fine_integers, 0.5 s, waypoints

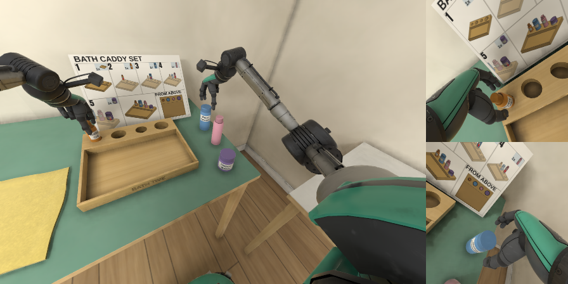R 676 -350 142, 0 0 -100, 100 -1 0, 80, tips 15 -1 125, 24 94 125, 6 95 125, -10 41 66, -22 39 59. L 723 92 96, -6 -2 -100, -100 0 6, 53, tips 15 -12 125, 24 -80 126, 7 -80 126, -10 -41 61, -22 -40 57. Base. Head -31 31. Camera 171 -46 425, 61 -44 -66, -50 -86 11
67585,-34960,14163,-22297,-22076,1,7982,1515,-61,12460,2375,9387,12548,579,9457,12531,-974,4068,6605,-2154,3927,5931,72334,9246,9598,21805,-21847,-390,5304,1523,-1208,12459,2364,-8011,12574,656,-8013,12561,-1020,-4063,6134,-2184,-4002,5661,0,0,0,-5360,5376

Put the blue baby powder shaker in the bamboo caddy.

67545,-35006,14159,-22357,-22097,-44,8038,1529,-102,12455,2381,9372,12546,582,9425,12530,-977,4075,6573,-2135,3927,5915,72234,9223,15891,21793,-21849,-422,5205,1463,-1269,12460,2397,-8010,12566,652,-8023,12554,-1021,-4036,6594,-2080,-3957,5913,3,-11,1,-5360,5376
